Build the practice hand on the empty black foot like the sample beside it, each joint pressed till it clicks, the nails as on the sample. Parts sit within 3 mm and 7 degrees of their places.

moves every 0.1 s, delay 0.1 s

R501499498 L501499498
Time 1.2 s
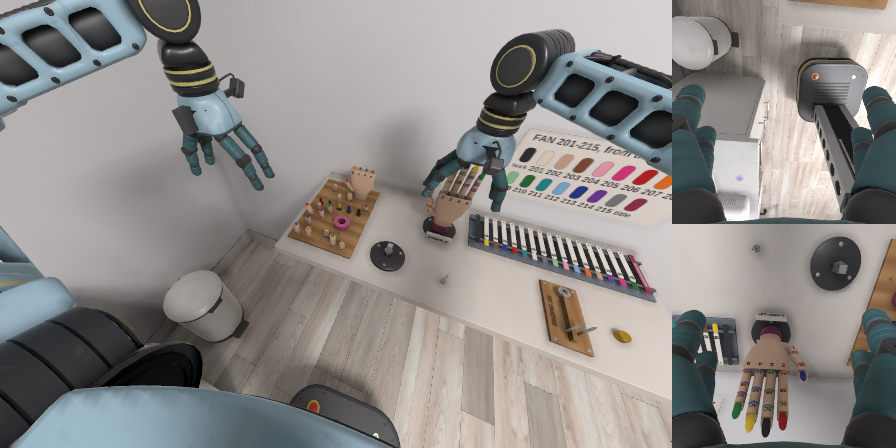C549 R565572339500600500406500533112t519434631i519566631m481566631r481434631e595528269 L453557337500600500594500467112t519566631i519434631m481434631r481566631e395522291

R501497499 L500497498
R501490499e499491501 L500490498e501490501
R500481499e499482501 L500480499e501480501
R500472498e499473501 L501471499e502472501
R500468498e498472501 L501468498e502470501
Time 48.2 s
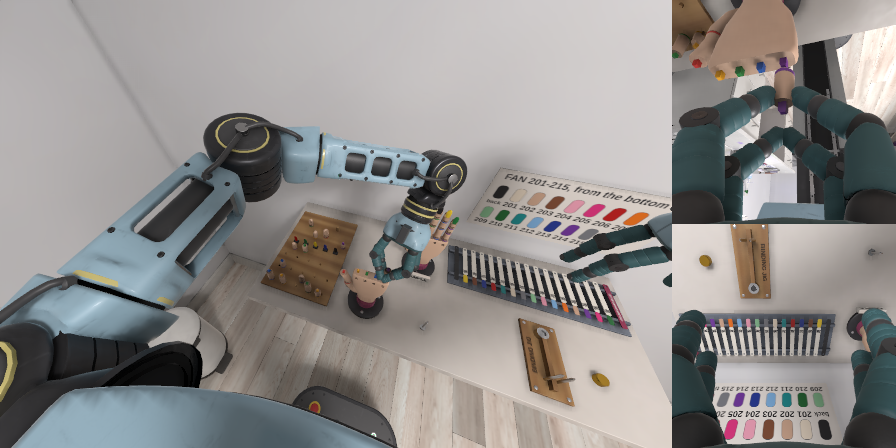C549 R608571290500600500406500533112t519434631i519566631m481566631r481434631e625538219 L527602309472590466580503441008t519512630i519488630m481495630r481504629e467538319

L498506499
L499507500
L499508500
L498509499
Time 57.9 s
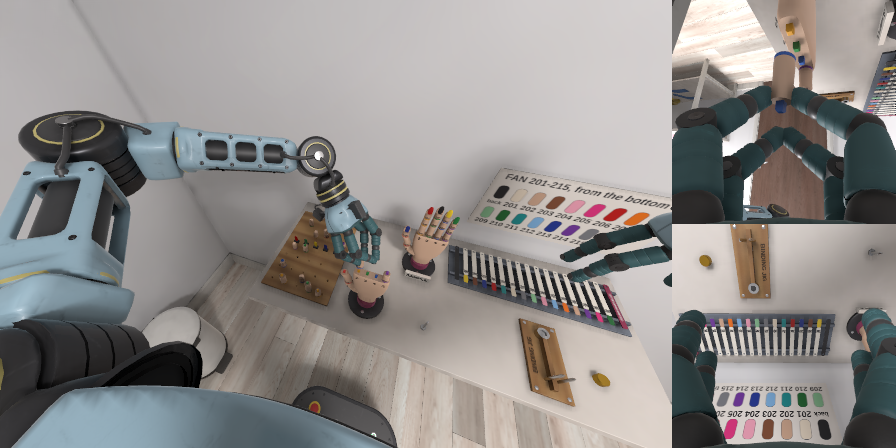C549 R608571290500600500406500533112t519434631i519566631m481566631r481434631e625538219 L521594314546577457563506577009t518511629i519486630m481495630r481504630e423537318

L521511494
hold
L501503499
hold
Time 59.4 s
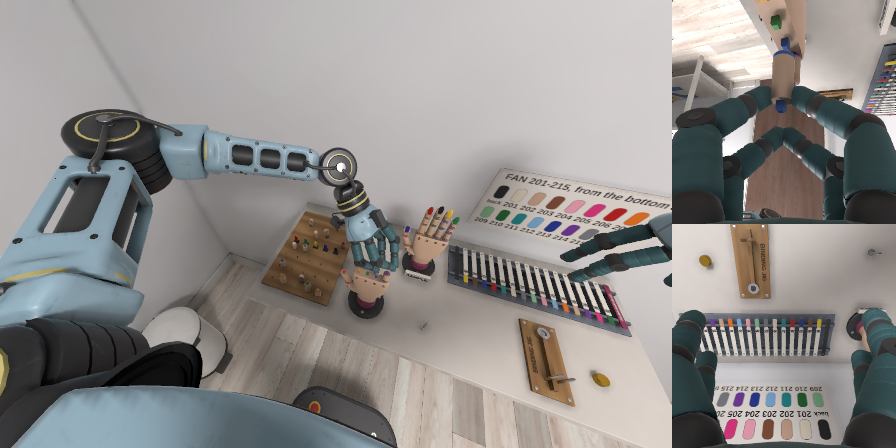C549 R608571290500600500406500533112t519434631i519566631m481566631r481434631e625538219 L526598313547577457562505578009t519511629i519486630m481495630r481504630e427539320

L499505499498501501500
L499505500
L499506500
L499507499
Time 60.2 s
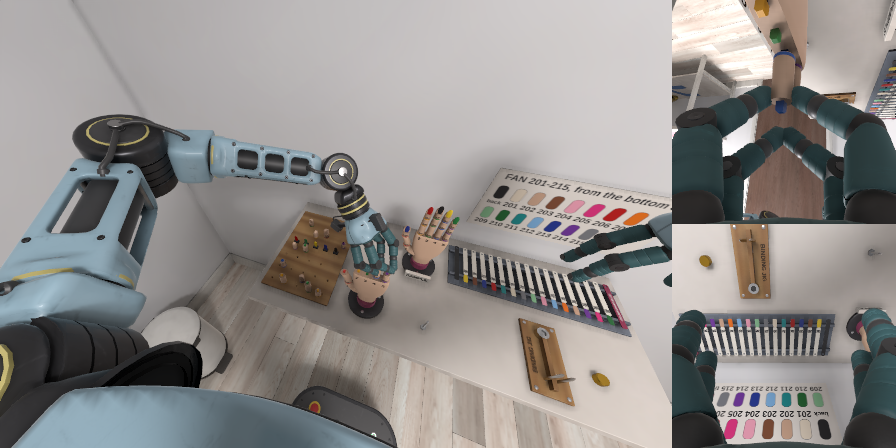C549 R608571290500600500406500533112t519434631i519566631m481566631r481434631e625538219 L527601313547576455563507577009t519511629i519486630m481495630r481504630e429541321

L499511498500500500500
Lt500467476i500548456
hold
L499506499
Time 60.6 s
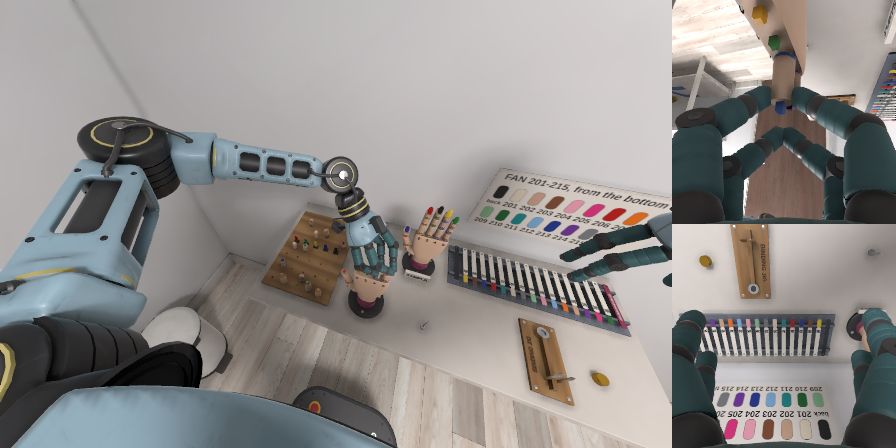C549 R608571291500600500406500533112t519434631i519566631m481566631r481434631e625538220 L527602313547576456563507577009t518511629i519486630m481495630r481504630e429541321

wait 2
L499504499
L498502499
L498500499
L498499500t500474484i500541470m500537467r500463468
L498499500500500499500t500490496i500516493m500515492r500485492
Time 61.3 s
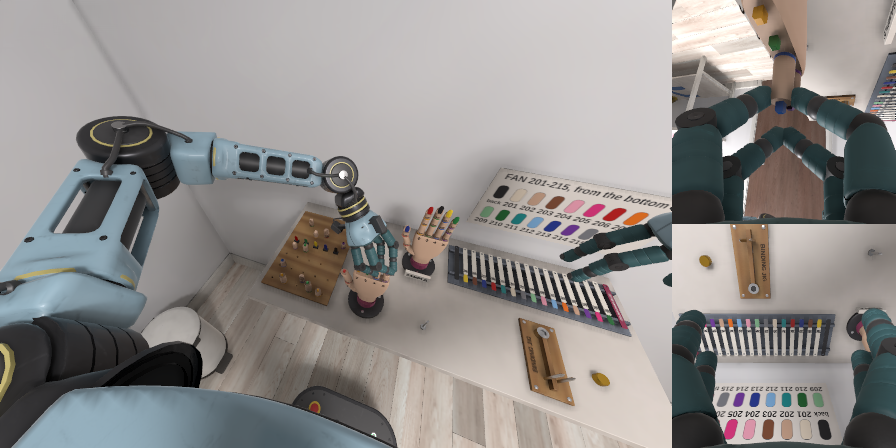C549 R608571291500600500406500533112t519434631i519566631m481566631r481434631e625538219 L527602313546577455563507577009t518511629i519486630m481495630r481504630e428541321

Lt500501500i500499500m500499500r500501500
Lt500503500i500497500m500497500r500503500
L499499499t500505500i500496500m500495500r500505500
Lt500508501i500495500m500489500r500511500
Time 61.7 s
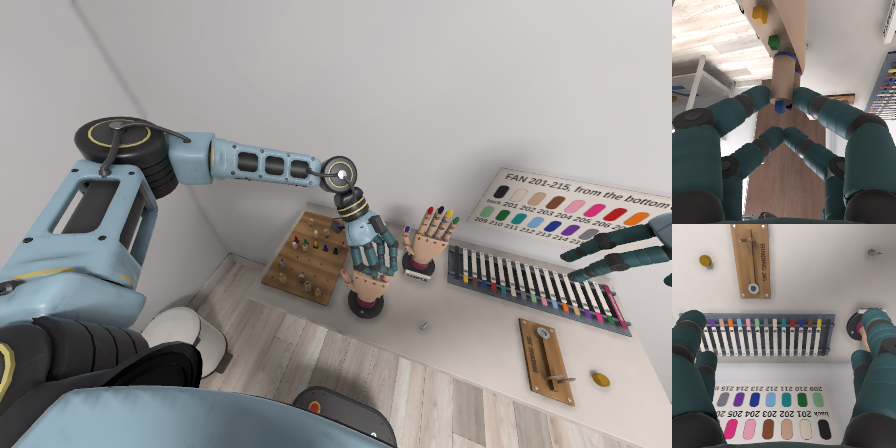C549 R608571290500600500406500533112t519434631i519566631m481566631r481434631e625538219 L526602313547576455563507577016t518514629i519482631m481492631r481508630e428541320

Li500495500m500489500r500511500
Lt500502501i500499500
L499498499i500502500r500505501
L498491499t500499501
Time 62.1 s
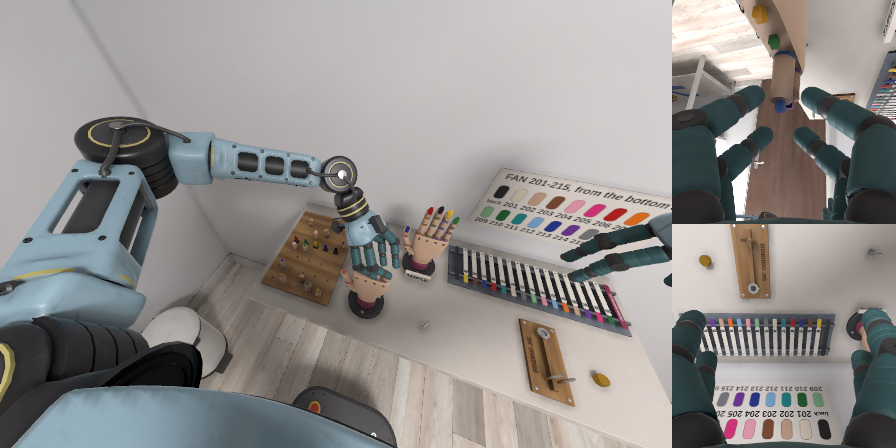C549 R608571290500600500406500533112t519434631i519566631m481566631r481434631e625538219 L526602313547576455563507577024t518519630i519479631m481482631r481518630e428541320

L495483500500499500500
L481481502502494501500
L465486505503490502500t501501500i500499500m500498500r500501500
L451501507504485503500e452492478
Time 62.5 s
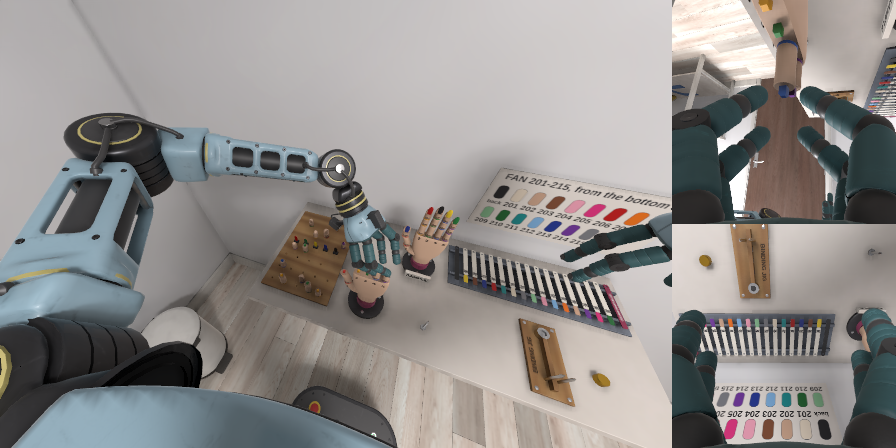C549 R608571290500600500406500533112t519434631i519566631m481566631r481434631e625538219 L522597314549577459559506581023t518519631i519480631m481481631r481520631e422538318

L445517508504482504500
L445529508505480505500t500501500
L447535508505479506500
L449538507505478506500
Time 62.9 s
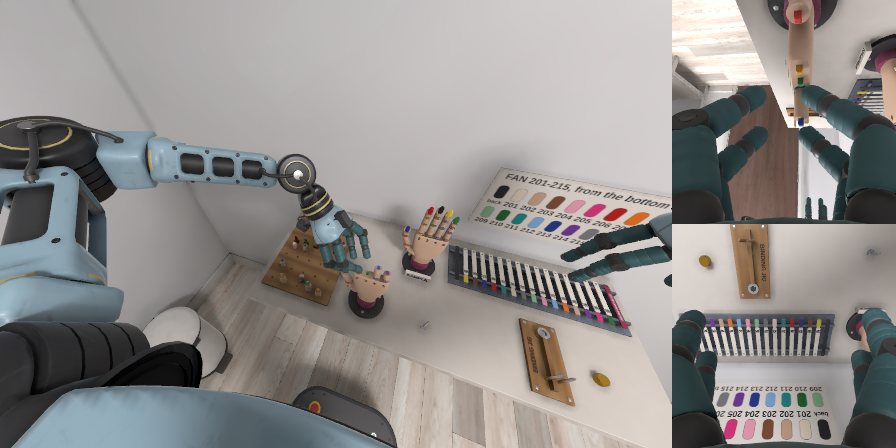C549 R608571290500600500406500533112t519434631i519566631m481566631r481434631e626538219 L506603317552581473542504591025t519520631i519479631m481479631r481520631e405539309

L451540507504478505500e462522468
L453541507503480505500e465527468
L456542507503482505500
L463538506502487504500
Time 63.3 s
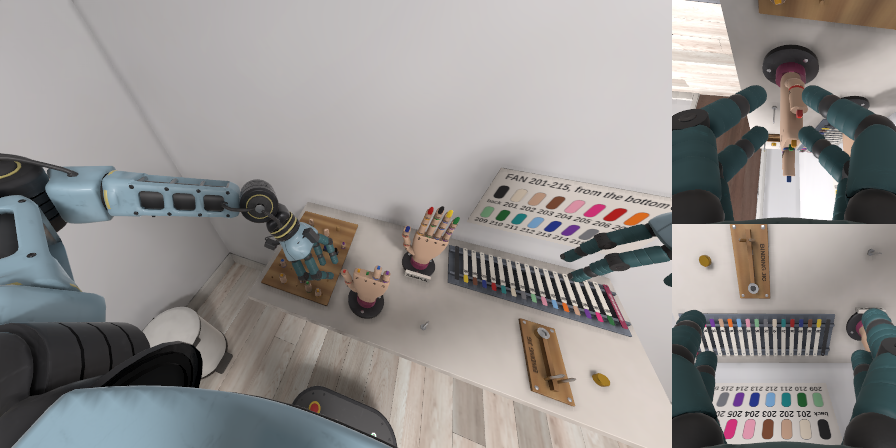C549 R608571290500600500406500533112t519434631i519566631m481566631r481434631e626538219 L489618320552585490516501599025t519521631i519479631m481479631r481520631e393547298

L473532504502491503500
L484521502501495502500
hold
hold
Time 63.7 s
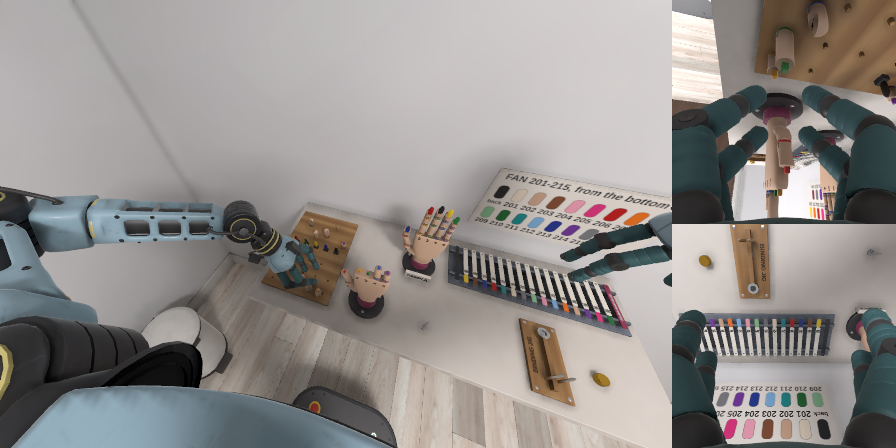C549 R608571290500600500406500533112t519434631i519566631m481566631r481434631e626538219 L482626322551586496508500600025t519521631i519479631m481479631r481520631e390550294

hold
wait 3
L500499499
L501499499
hold
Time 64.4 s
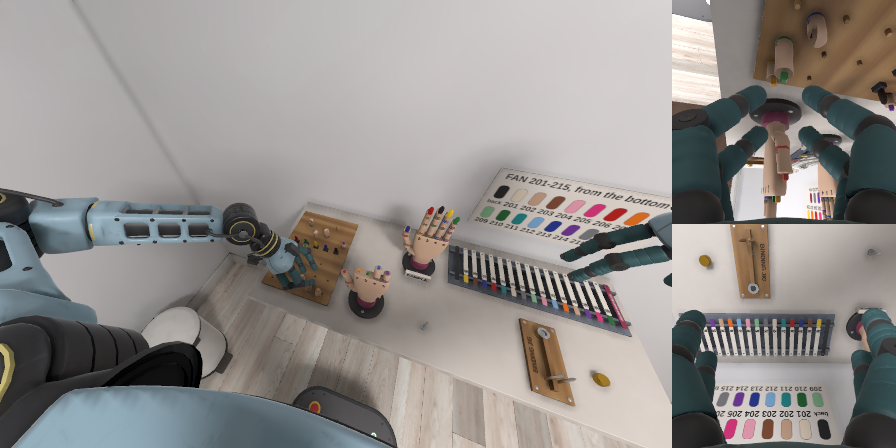C549 R608571290500600500406500533112t519434631i519566631m481566631r481434631e626538219 L482626322550586496508500600025t519521631i519479631m481479631r481520631e390549294

hold
hold
L501507499
L503514499500501500500
L505519498
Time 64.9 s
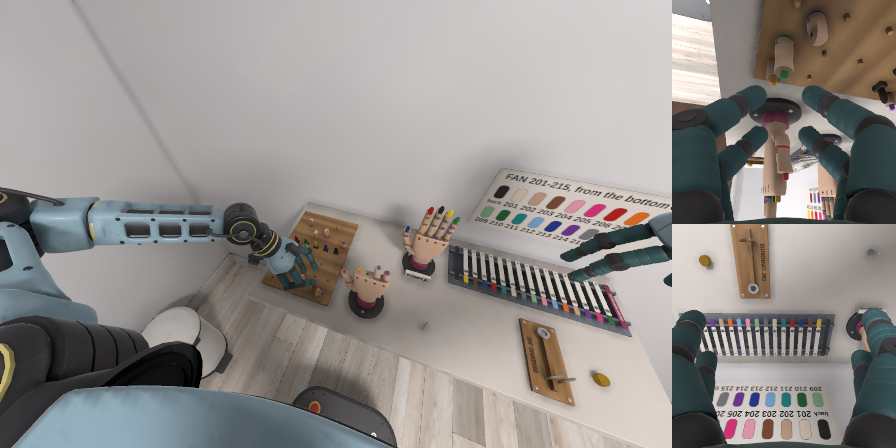C549 R608571290500600500406500533112t519434631i519566631m481566631r481434631e626538219 L482627322550586496508500600025t519521631i519479631m481479631r481520631e391550295

L505520498
L504518499
L503514499
L502508499500500500500
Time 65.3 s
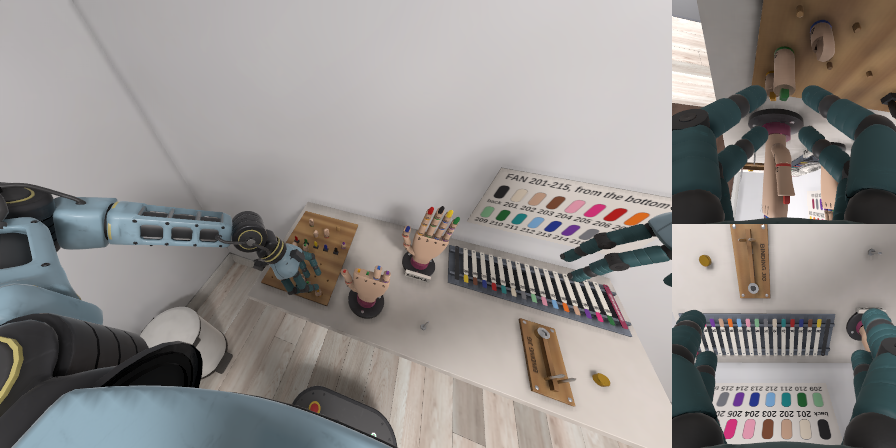C549 R608571290500600500406500533112t519434631i519566631m481566631r481434631e626538219 L484634322550586495509500600025t519521631i519479631m481479631r481520631e394551299

hold
hold
Lt500495500i500504500m500504500r500495500
hold
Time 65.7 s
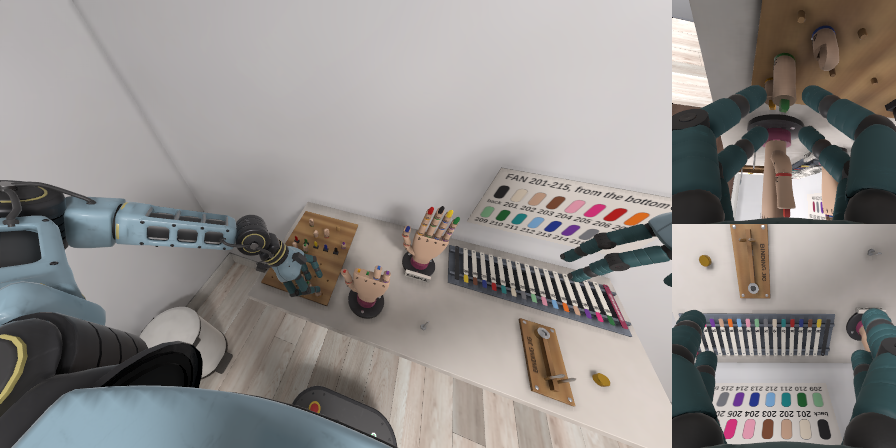C549 R608571290500600500406500533112t519434631i519566631m481566631r481434631e626538219 L484635322550586495509500600024t519520631i519480631m481480631r481520631e394551299

Lt500495500i500504500r500495500
Lt500495500i500504500m500504500r500495500
Lt500495500i500504500m500504500r500495500
Lt500499500i500499500r500495500
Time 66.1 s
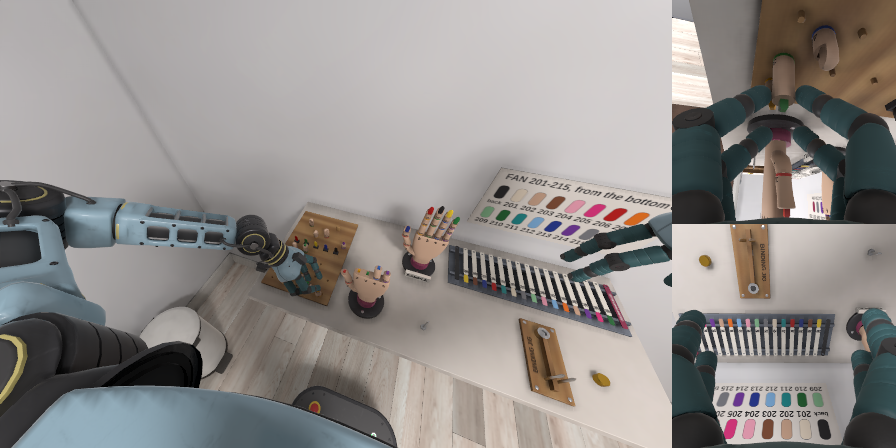C549 R608571290500600500406500533112t519434631i519566631m481566631r481434631e626538219 L484635322550586495509500600015t519514632i519483631m481484631r481513631e394551299

Lm500504501r500495500
Lm500504501r500495500
Li500501500m500504501r500495500
Lm500506500r500495500
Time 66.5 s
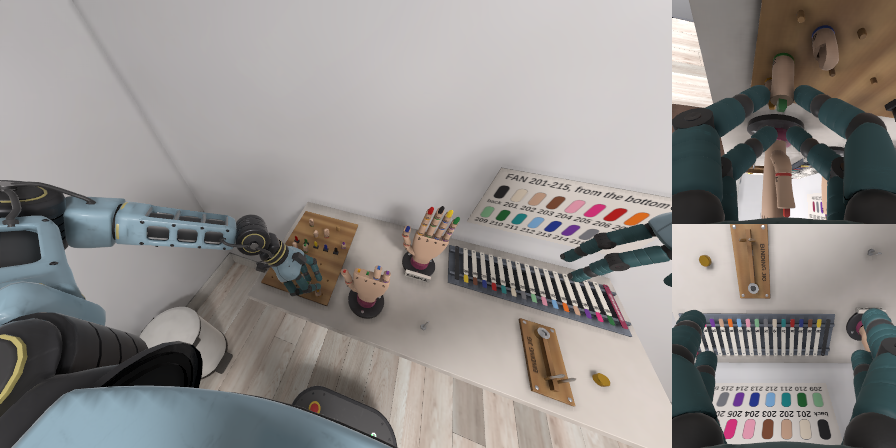C549 R608571290500600500406500533112t519434631i519566631m481566631r481434631e626538219 L484635322550586495509500600016t519515631i519482631m481489632r481508631e394551299

Lm500506500
Lt500498499i500502499m500502499r500498499
Lt500487494i500519492m500518490r500483490
Lt500477488i500534481m500532478r500468477
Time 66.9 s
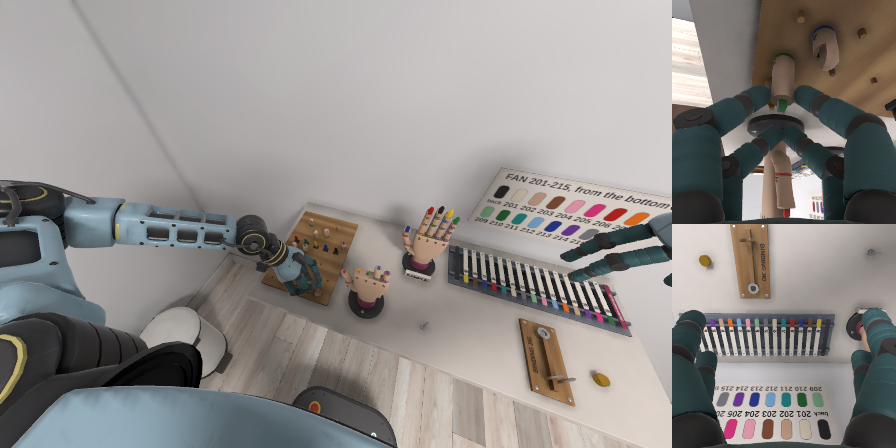C549 R608571290500600500406500533112t519434631i519566631m481566631r481434631e626538219 L484635322550586495509500600015t519514631i519483631m481492632r481505631e394551299

Lt500471482i500542470m500539466r500461465
Lt500472483m500538468r500462467
Lt500473484
hold
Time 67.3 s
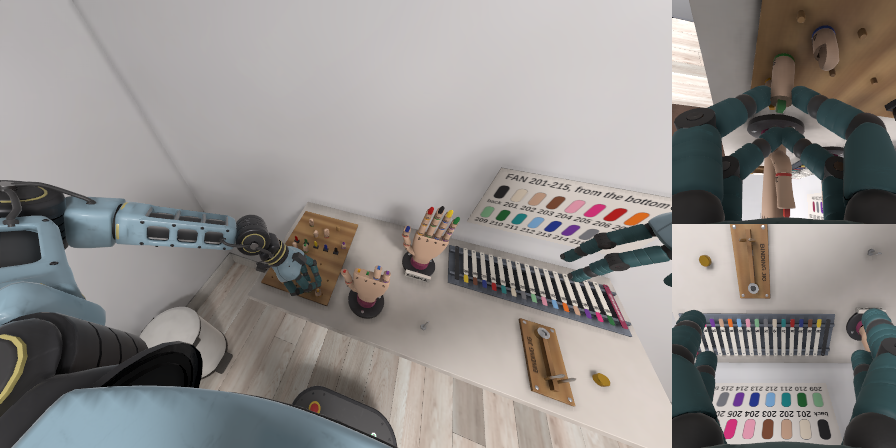C549 R608571290500600500406500533112t519434631i519566631m481566631r481434631e626538219 L484635322550586495509500600010t519511629i519485630m481494630r481503630e394551299

hold
L500490499t500468478i500547460m500543457r500458456
L501478499t500467477i500548457m500544454r500457453
L505462499t500467476i500548456m500544453r500457452
L510452498499500500500
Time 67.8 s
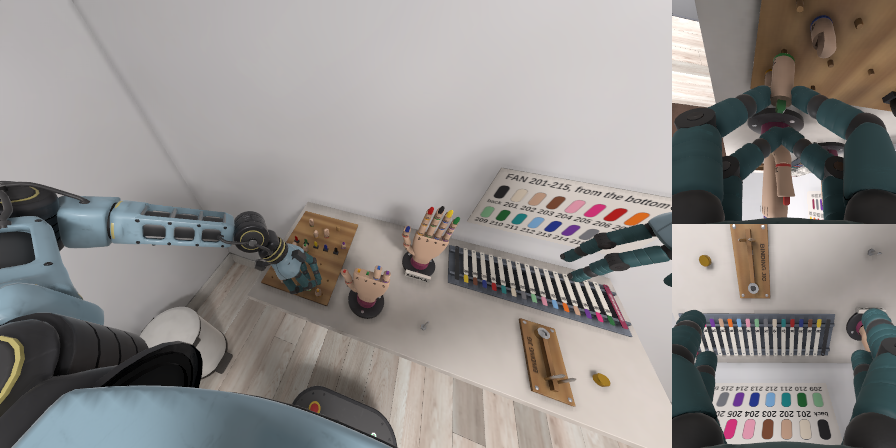C549 R608571290500600500406500533112t519434631i519566631m481566631r481434631e626538219 L485630322550586495509500600010t519511629i519485630m481494630r481503630e393550298

L519446496
L528446495498499500500
L537449494498499500500
L543454493497499500500
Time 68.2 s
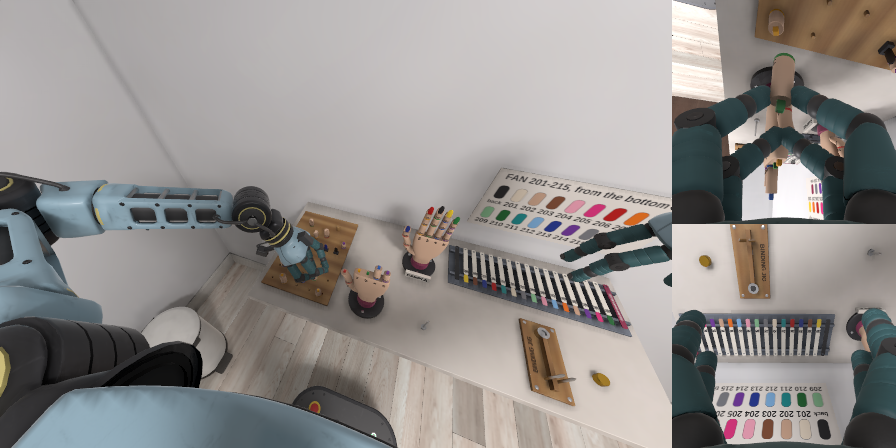C549 R608571290500600500406500533112t519434631i519566631m481566631r481434631e626538219 L495610320550587494508502600010t519511629i519485630m481494630r481503630e395546300

L548459492
L551464492498499500500
L552470492498499500500
L551477491
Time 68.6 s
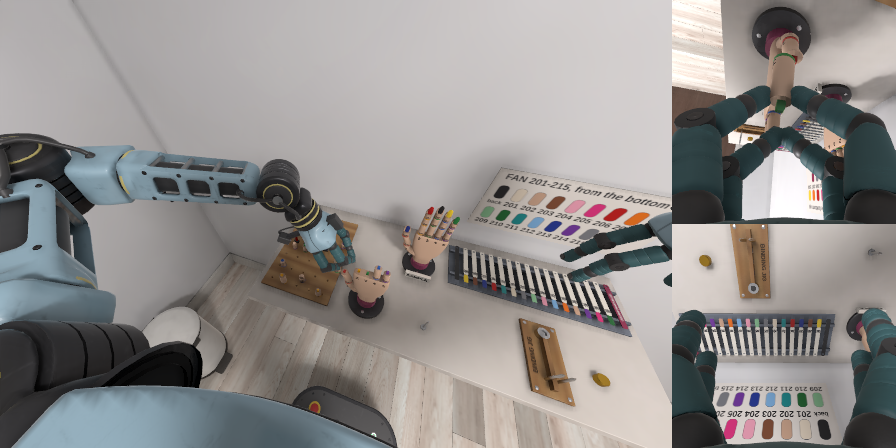C549 R608571290500600500406500533112t519434631i519566631m481566631r481434631e625538219 L509599318549587493507504600010t519511629i519485630m481494630r481503630e408539311

L543488492
L533497494t499468478i500548455
L519502496
L508502498500499499500
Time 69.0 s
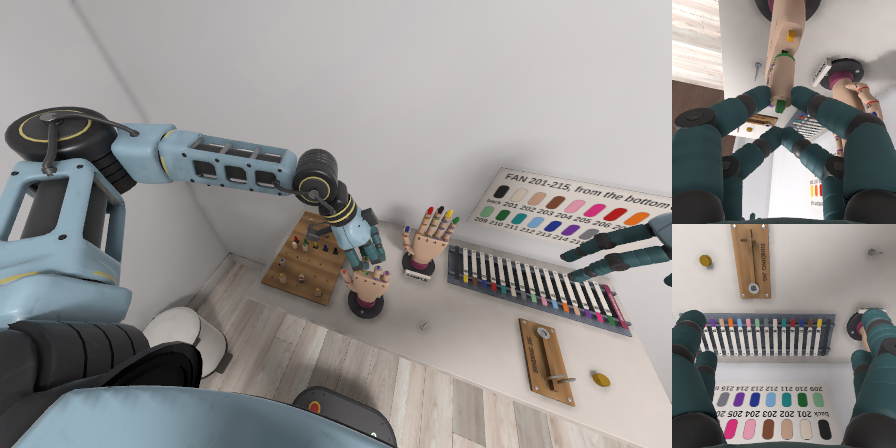C549 R608571290500600500406500533112t519434631i519566631m481566631r481434631e625538219 L522597316549587492507505600010t518511629i519485630m481494630r481503630e419536316

hold
hold
hold
hold
hold
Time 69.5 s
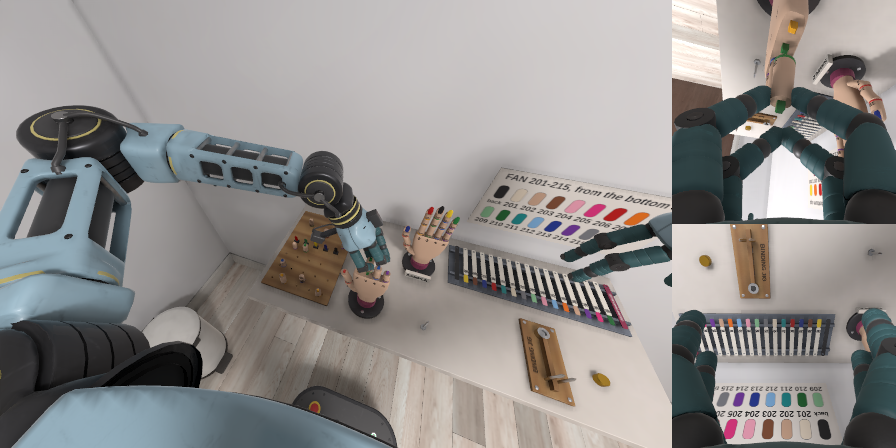C549 R608571290500600500406500533112t519434631i519566631m481566631r481434631e625538219 L522597316549587492506505600010t518511629i519485630m481494630r481503630e420536317

hold
L498499499
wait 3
L500503500499500503500
L501505500498500506500
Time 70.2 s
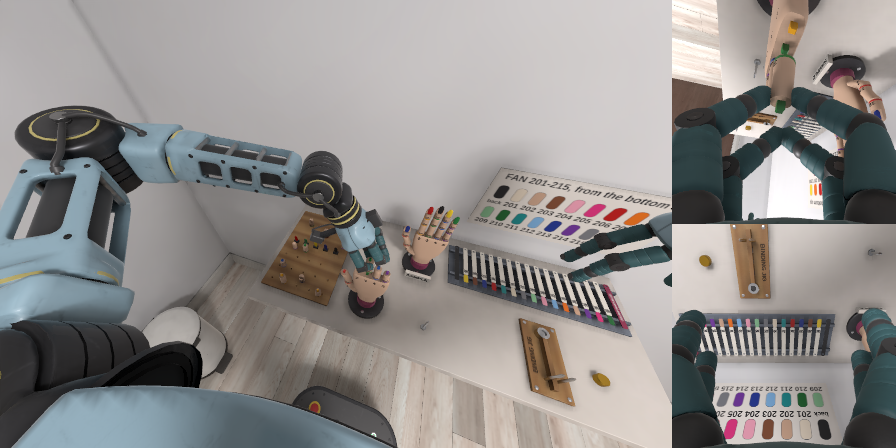C549 R608571290500600500406500533112t519434631i519566631m481566631r481434631e625538219 L522597316549587492506506600010t518511629i519485630m481494630r481503630e420536317

L501506499
L500506499
L499507499i500548454
L498507499
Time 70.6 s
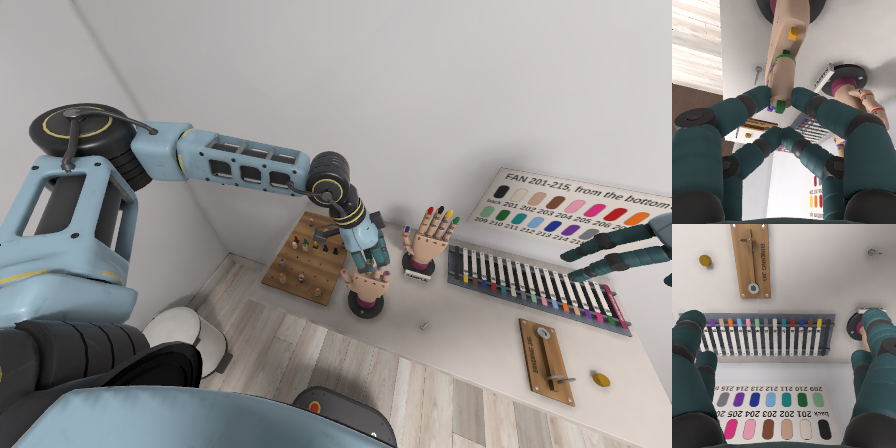C549 R608571290500600500406500533112t519434631i519566631m481566631r481434631e625538219 L523600316545589491506507600010t518511629i519485630m481494630r481503630e422536318

L499508499e502499501
L499508499
L500510499
L500511500
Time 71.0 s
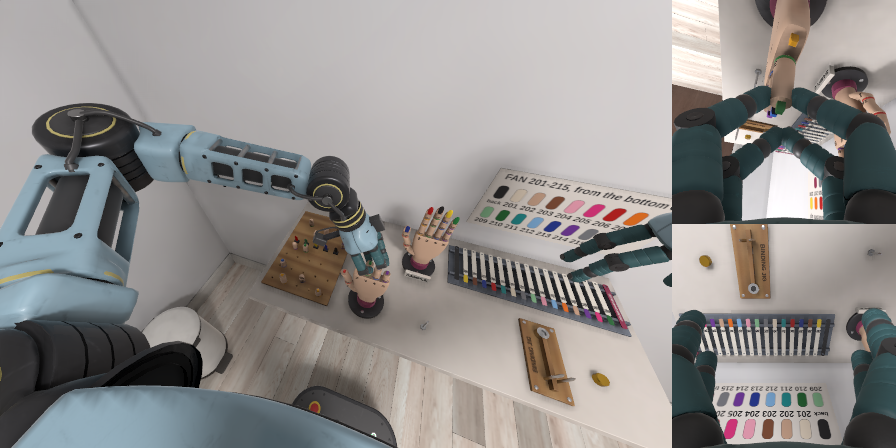C549 R608571290500600500406500533112t519434631i519566631m481566631r481434631e625538219 L523602317545589491506507600010t518511629i519485630m481494630r481503630e423536319

L499511500
L499509500t501467476i500548457
hold
hold
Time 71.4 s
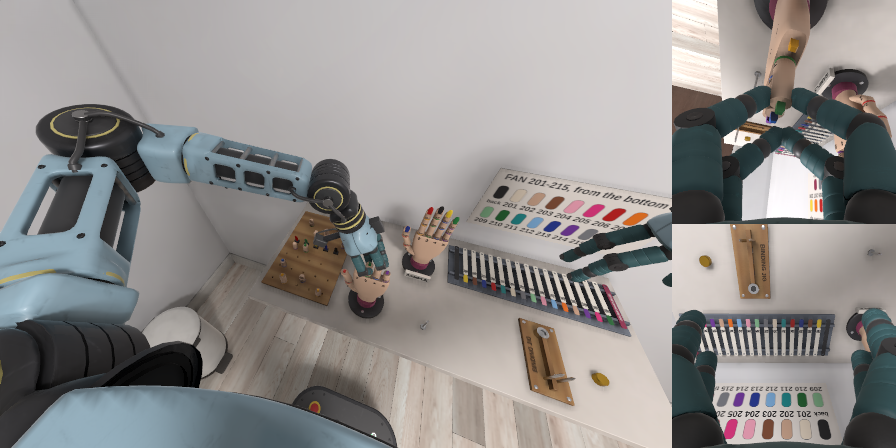C549 R608571291500600500406500533112t519434631i519566631m481566631r481434631e626538220 L523603317545589491506507600009t518511629i519485630m481494630r481503630e424536319

L499504499500500499500
L498501500500500497500
L498500500499500496500
L497499500t500474484i500541471m500538468r500463467
Lt500490496i500516493m500515492r500485492
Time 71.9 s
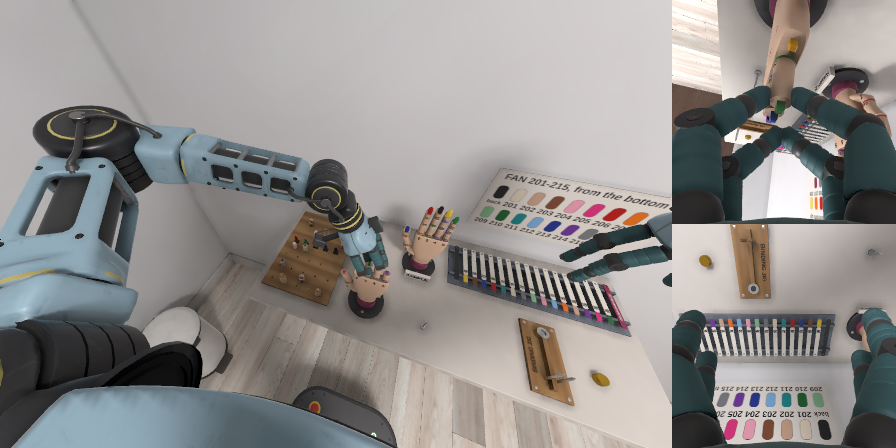C549 R608571290500600500406500533112t519434631i519566631m481566631r481434631e625538219 L522602317547588490506508600010t518511629i519485630m481494630r481503630e422537318

L498499499t500501500i500499500m500499500r500501500
Lt500503500i500497500m500497500r500503500
Lt500505500i500496500m500496500r500505500
Lt500508501i500494500m500490500r500513500
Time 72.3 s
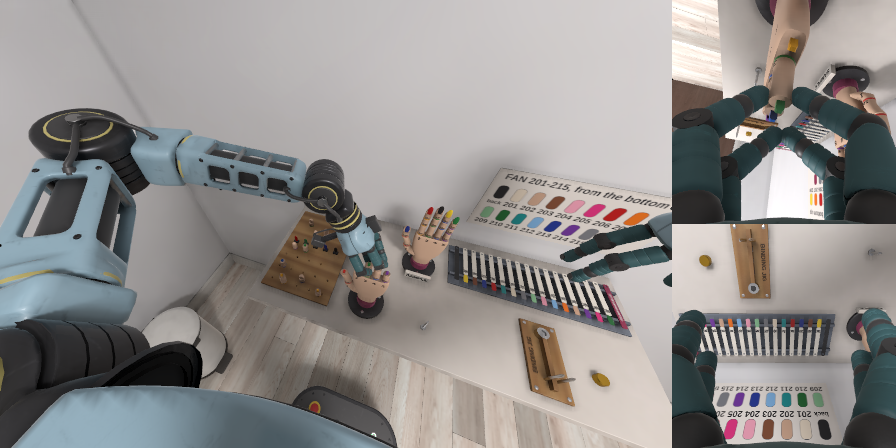C549 R608571290500600500406500533112t519434631i519566631m481566631r481434631e625538219 L522602316548587490506508599016t518514629i519481631m481491631r481506630e421537317

Lt500508501m500490500r500513500
Lt500503501i500500501
L499498499t500500501i500502500r500506500
L499489499500499499500i500503500m500498500r500503501
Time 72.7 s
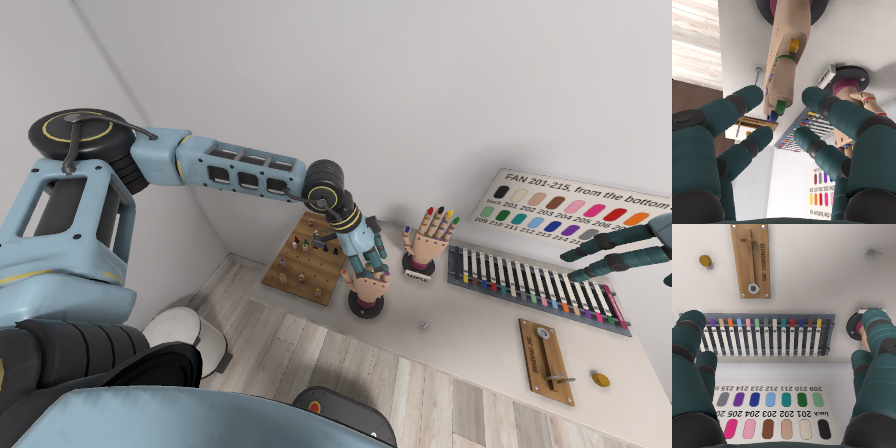C549 R608571290500600500406500533112t519434631i519566631m481566631r481434631e625538219 L522602316548587490506508599026t518520630i519478631m481481631r481519630e421537317

L497478502
L491468511501496498500
L483466523501493498500t500501500i500499500m500498500r500501500
L473478536502489497500i500499500
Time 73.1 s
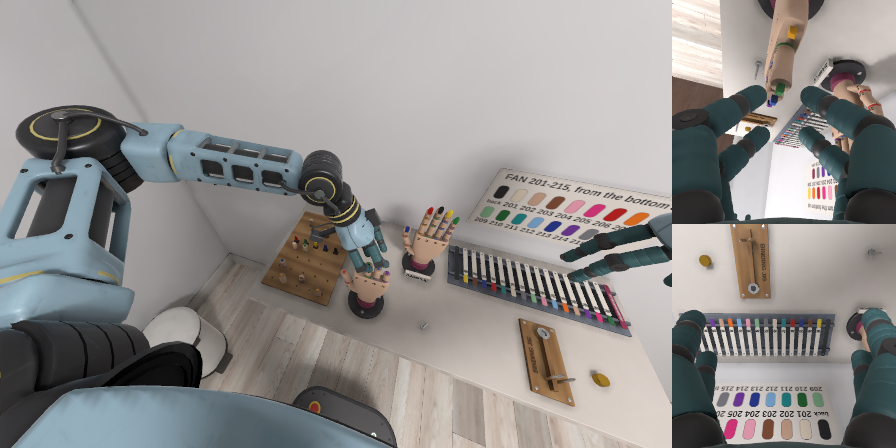C549 R608571290500600500406500533112t519434631i519566631m481566631r481434631e625538219 L520593320549587493502507600024t518520631i519480631m481480631r481520631e417535315

L467495546502487497500
L465513550502485497500
L465524550502484496500
L467530548503483496500
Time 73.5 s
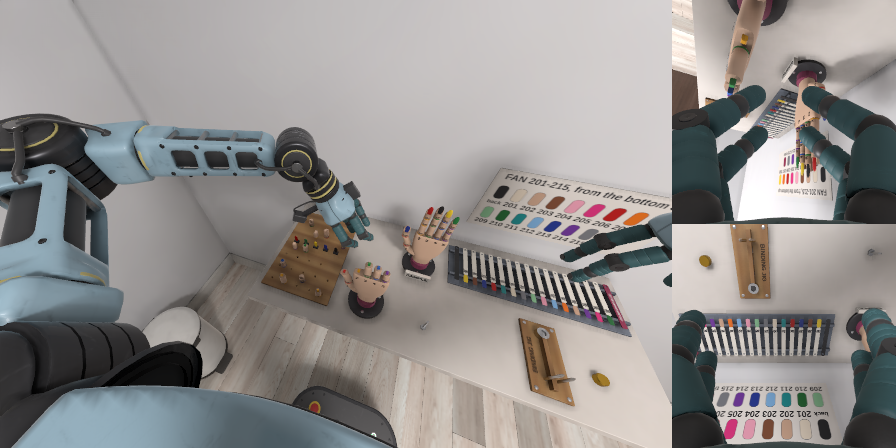C549 R608571290500600500406500533112t519434631i519566631m481566631r481434631e626538219 L510595336553585502486506599026t518521631i519479631m481479631r481521631e408539311

L468534546504482496500e484513490
L469537545504482496500
L471540544505482496500
L473543543505483496500
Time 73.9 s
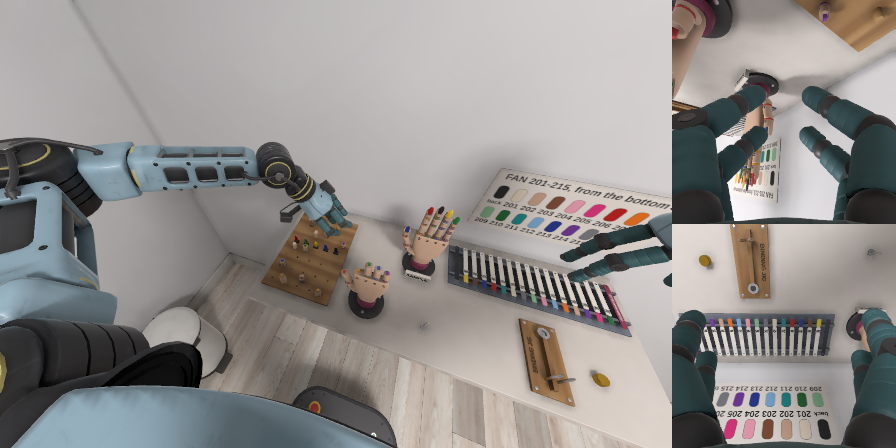C549 R608571290500600500406500533112t519434631i519566631m481566631r481434631e626538219 L501605350555582515469504595026t518521631i519479631m481479631r481521631e403544308

L476546541505484496500
L479547538504485496500
L484547534504487497500
L491543526503490498500
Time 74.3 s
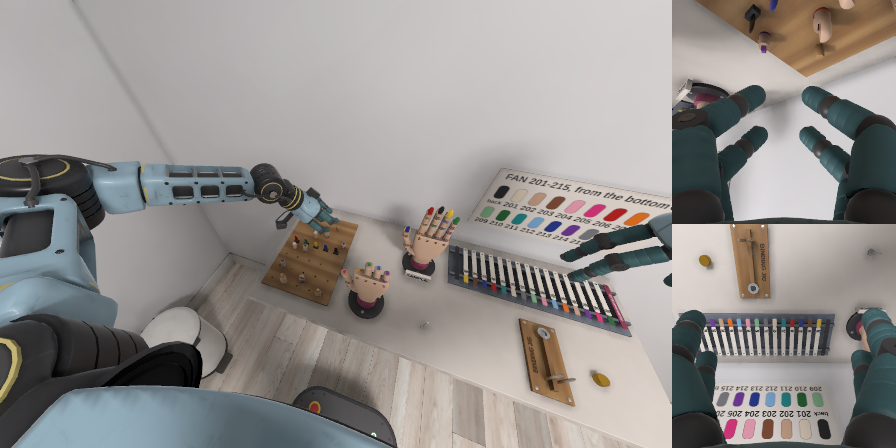C549 R608571290500600500406500533112t519434631i519566631m481566631r481434631e626538219 L493620364555578528453502588026t518521631i519479631m481479631r481521631e404549308

L497537518503493498500e517511512
L500524509502496499500e513506509
Le509503506
L501503500
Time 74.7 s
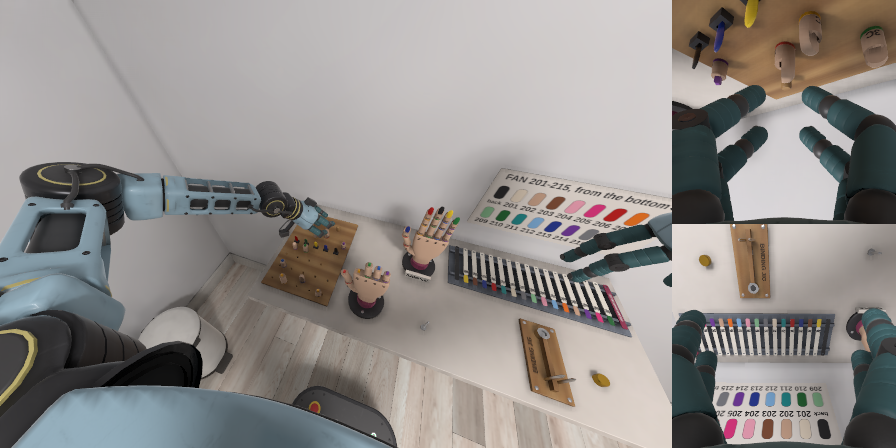C549 R608571290500600500406500533112t519434631i519566631m481566631r481434631e625538219 L491632370554577534446500584026t518521631i519479631m481479631r481521631e408552311

hold
hold
hold
hold
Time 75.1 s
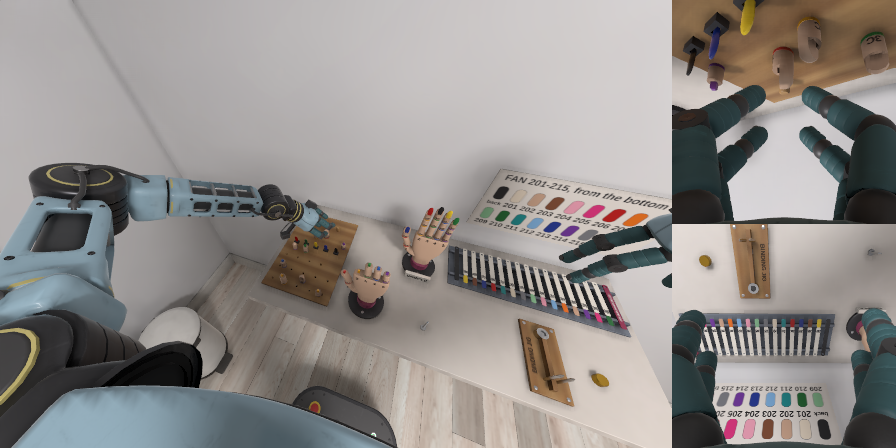C549 R608572290500600500406500533112t519434631i519566631m481566631r481434631e626538219 L492632370554577535446500584026t518521631i519479631m481479631r481521631e408553311

L500499499
hold
L501499499
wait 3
L502506500
L504513501
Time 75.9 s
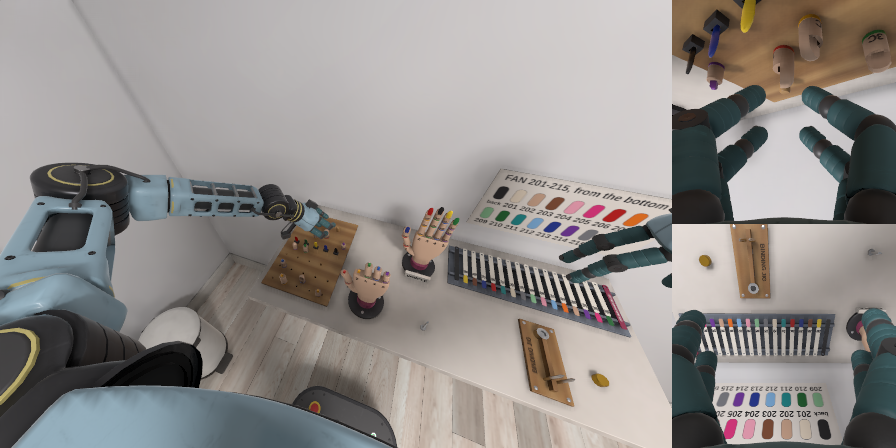C549 R608572290500600500406500533112t519434631i519566631m481566631r481434631e626538219 L492633371554577535446500584026t518521631i519479631m481479631r481521631e408553311

L506519503
L506520503500499500500
L505517503
L504513502
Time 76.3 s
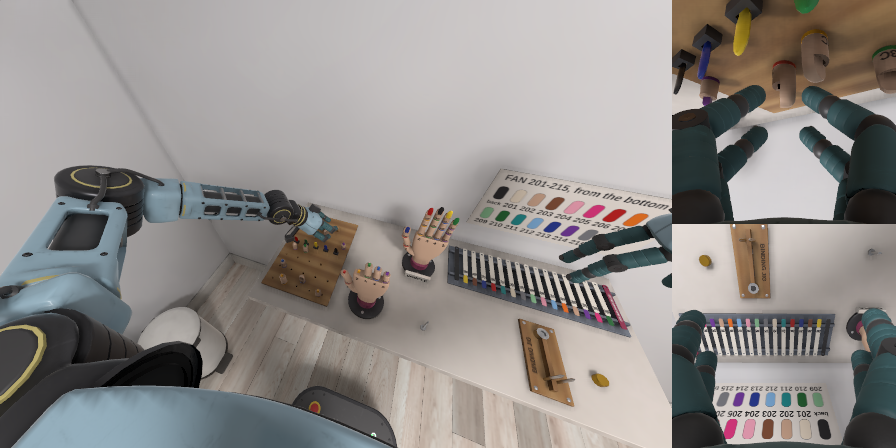C549 R608572290500600500406500533112t519434631i519566631m481566631r481434631e625538219 L494640372554577535446500584026t518521631i519479631m481479631r481521631e412556313

hold
hold
hold
Lt500495500i500505500m500504500r500495500
hold
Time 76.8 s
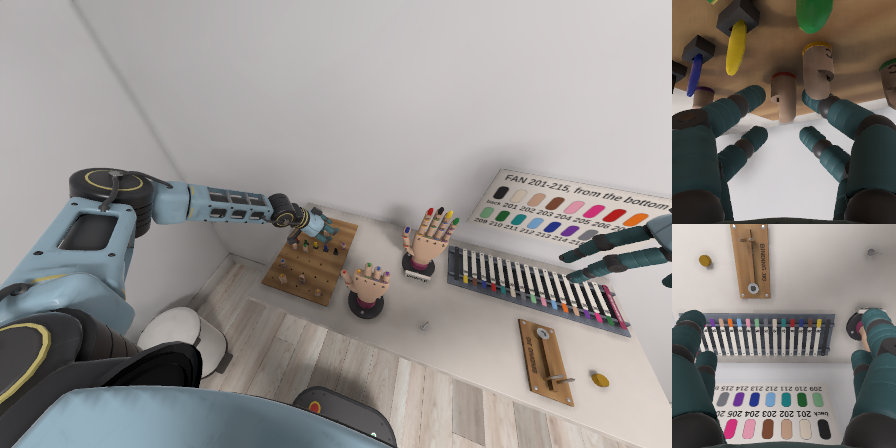C549 R608572290500600500406500533112t519434631i519566631m481566631r481434631e626538219 L495641372554577535445500584026t518521631i519479631m481479631r481521631e413557314

Lt500495500i500505500m500504500r500495500
Lt500495500i500505500m500504500r500495500
Lt500495500i500505500m500504500r500495500
Lt500501500i500501500m500504500r500495500
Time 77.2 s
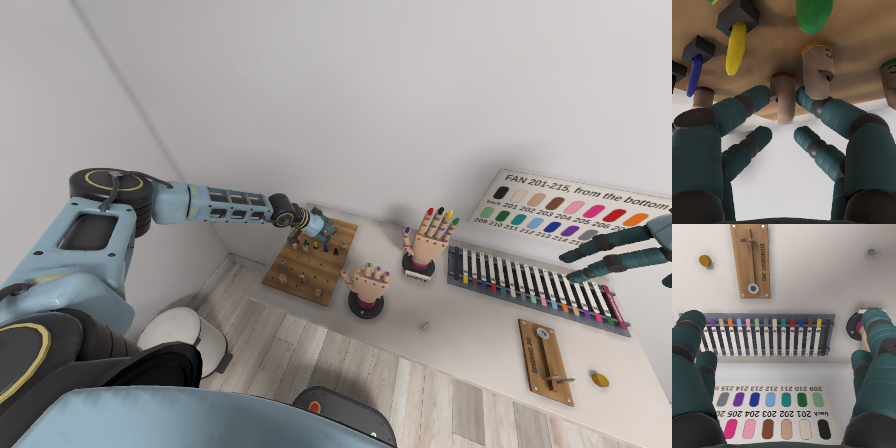C549 R608572290500600500406500533112t519434631i519566631m481566631r481434631e626538219 L495641372554577535445500584014t518514631i519484632m481484631r481514631e413557314

Li500500499m500504500r500495500
Li500500499m500504500r500495500
Lm500504501r500495500
Lt500499500m500504500r500495500
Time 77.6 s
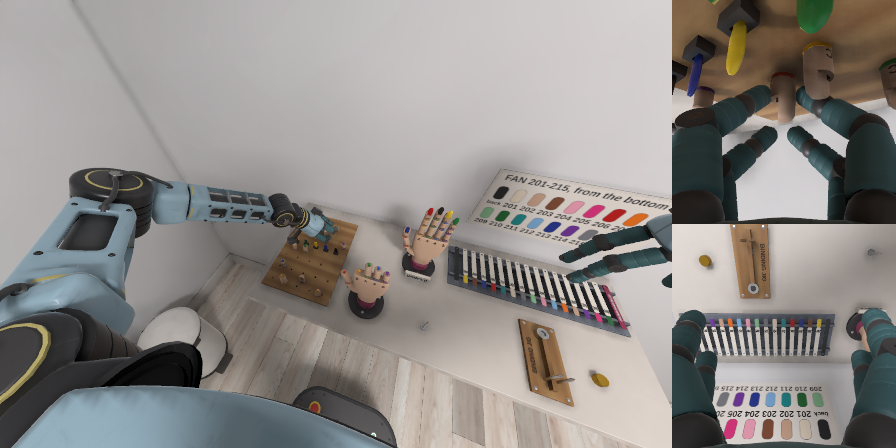C549 R608572290500600500406500533112t519434631i519566631m481566631r481434631e625538219 L495641372554577535445500584016t518516631i519484631m481489631r481508631e413557314

Lm500505500r500496500
Lm500505500r500497500
Lm500505500
Lt500488495i500517493m500516492r500483491
